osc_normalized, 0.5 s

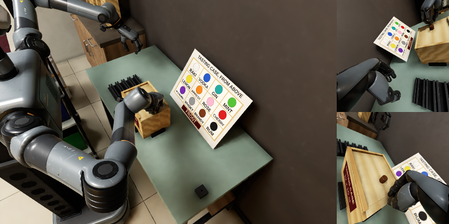R 494 -41 166, 8 1 -100, 68 73 6, 3, tips 17 35 123, 24 51 124, 6 58 125, -14 43 56. L 500 366 220, 1 0 -100, -83 55 0, 35, tips 16 -21 123, 26 -73 124, 6 -72 124, -13 -40 66. Base. Camera 348 -656 911, 21 60 -77, 94 -34 -1

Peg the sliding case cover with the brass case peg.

[-0.001, 0.001, -0.022, 0.000, 0.000, 0.000, 1.00, 0.004, 0.008, 0.000, 0.000, -0.007, -0.001, 0.000, 0.000, 0.000, 0.000, 0.000, 0.000, 0.000, 0.000, 0.000, 0.000, 0.000, 0.000, 0.28, 0.000, 0.000, 0.000, 0.000, 0.000, 0.000, 0.000, 0.000, 0.000, 0.000, 0.000, 0.000, 0.000, 0.000, 0.000]
